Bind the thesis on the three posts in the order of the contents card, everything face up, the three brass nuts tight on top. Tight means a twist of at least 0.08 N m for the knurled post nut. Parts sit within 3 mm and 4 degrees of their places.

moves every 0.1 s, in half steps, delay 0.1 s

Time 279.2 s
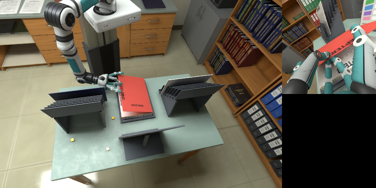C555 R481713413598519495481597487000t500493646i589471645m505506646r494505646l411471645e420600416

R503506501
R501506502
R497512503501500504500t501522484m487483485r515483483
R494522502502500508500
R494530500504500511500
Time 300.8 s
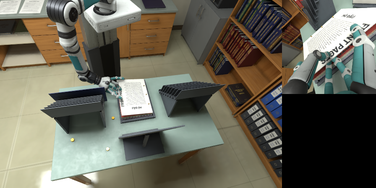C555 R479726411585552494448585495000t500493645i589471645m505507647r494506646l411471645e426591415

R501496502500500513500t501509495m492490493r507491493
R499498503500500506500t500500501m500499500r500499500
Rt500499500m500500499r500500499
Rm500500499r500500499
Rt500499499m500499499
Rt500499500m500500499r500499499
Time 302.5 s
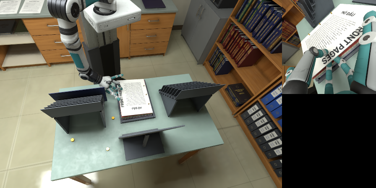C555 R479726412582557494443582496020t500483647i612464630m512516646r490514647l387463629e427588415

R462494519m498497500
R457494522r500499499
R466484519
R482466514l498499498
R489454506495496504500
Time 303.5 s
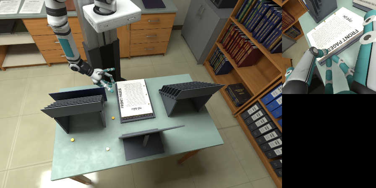C555 R464710414576565496436574477017t500483647i612463629m510513646r490513646l388464629e420566425

R463448483476476518500l500500501
R464450480476476518500
R464452480476476518500l500500501
R463454478476474518500
R465454478478476518500
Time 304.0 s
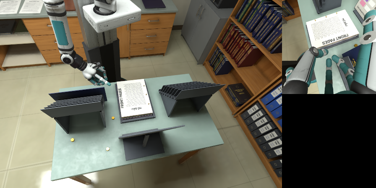C555 R453697408565576496434554448017t500483647i612463629m510513646r490513646l388463630e424549435

R465456478478476518500l499500499
R465458476476476518500
R465460476476476518500
R465460476476476518500l498499498
R464462474476476518500
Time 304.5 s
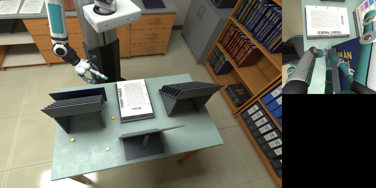C555 R444687402554584493440532427017t500483647i612463629m510513646r490513646l389464631e427540442

R464462472478476518500
R465464471478474518500
R465466469477474520500
R465466469477476520500
R465466469479476519500
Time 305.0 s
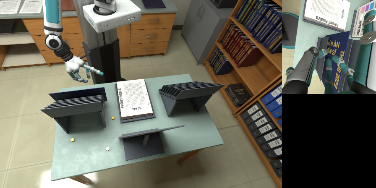C555 R434678394541590485456505410017t500483647i612463629m510513646r490513646l387463629e430533450

R464468467479476519500
R465468463478476518500
R465470463479474519500
R465472463479474519500
R464472461479476519500
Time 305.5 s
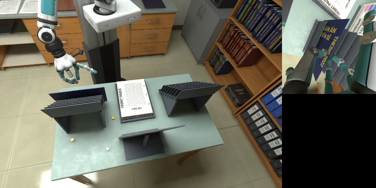C555 R423669383528592474483479404017t500483647i612463629m510513646r490513646l387463629e432530455

R464472459479476519500
R466474459481476519500
R472478465483478518500
R479484473487484513500
R487488485492490509500
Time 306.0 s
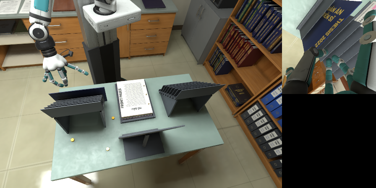C555 R414663373520591464507462408017t500483647i612463629m510513646r490513646l387463629e432529456

R494494496
hold
hold
R501516508
R500536513
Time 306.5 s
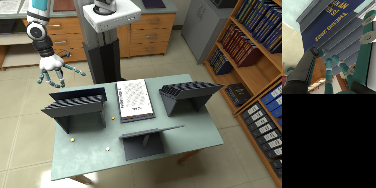C555 R412662370518591462512460409017t500483647i612463629m510513646r490513646l387463629e432530455

R499552515
R499558515
R500556513499502498500
R499548509
R499540509
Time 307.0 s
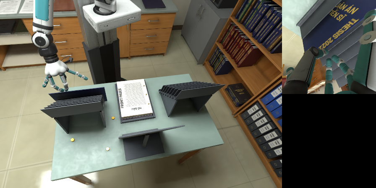C555 R412676374519591462511460409017t500483647i612463629m510513646r490513646l387463629e427536448

R499532509
R501526508
R500520506
R499510504
hold
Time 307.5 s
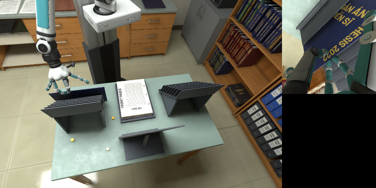C555 R411684375519591462511460409017t500483647i612463629m510513646r490513646l387463629e425540445

hold
Rt500502500m500499500r501499500
Rt500505500m498497500r503497500
Rt500505500
Rt500505500m497496500r503496500
Rt500505500m497496500r503496500
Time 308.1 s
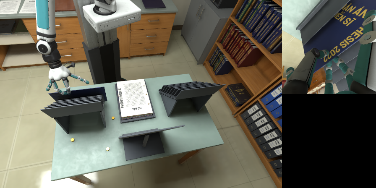C555 R411684375519591462511460409010t500488647i612463629m508511646r492511646l387463629e425540445

Rt500505500m497496500r503496500
Rt500501499m499499499r501499499
Rt500509494i498501502m494493494r505492494l502501502
Rt500517488i496502504m490486489r510486489l504502504
Rt500522484i494502505m487483486r513483486l507502506
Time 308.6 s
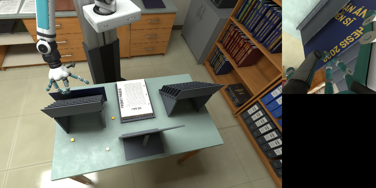C555 R411684375519591462511460409004t500492646i611464631m506509646r494509646l388464630e425540445

Ri494502505m488484487l507502506
Ri494502505l506502505
Rt500519486i494502505l506502505
R501498502498500501500i494502504m488484487l506502504
Ri494502504l504501503
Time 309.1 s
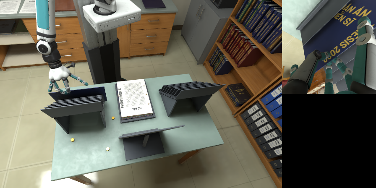C555 R411684375518591462511460409002t500493645i602467638m506508646r494508646l398467639e425540445

Ri493502504l503501502
R503494501500500500500t500519487i493502504l503501502
R503476497507498502500i493502504l501501501
R505452490514498504500i493502503l501501501
R512428486518498503500
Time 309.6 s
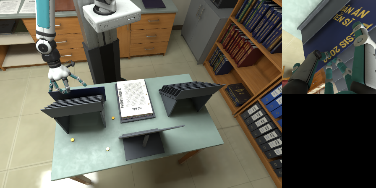C555 R412681375518592466513463408002t500493645i593470643m506508646r494508646l401468641e426539445

R521410487520498502500m487485487l499499499
R530398490514498504500
R540394493
R547398497502500499500
R549406503503502497500
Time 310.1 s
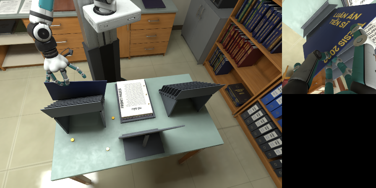C555 R420654371516596477514474404001t500493645i589471645m507507646r495508645l403468642e438527458

R543428515509506495500
R538456532515512495500
R534482546522516495500
R535500556525520494500
R534516558529524493500m486487487r511487488
